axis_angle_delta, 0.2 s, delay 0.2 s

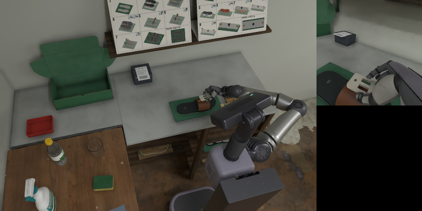R 492 -86 102, 1 60 -80, 100 -1 1, 20, tips 13 17 104, 13 62 105, 6 37 52, -8 36 47. Base. Camera -339 448 1274, 57 -17 -80, -26 -97 2

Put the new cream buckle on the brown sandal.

position: 0.0 1.1 -0.7; rotation: 0.17 0.12 -0.98 0.4; gripper: 0.5; thumb: 0.1 1.2 -0.2; index: 0.1 -1.3 -0.3; middle: 0.0 0.0 0.0; ring: 0.0 0.0 0.0
base: 0.0 0.0 0.0
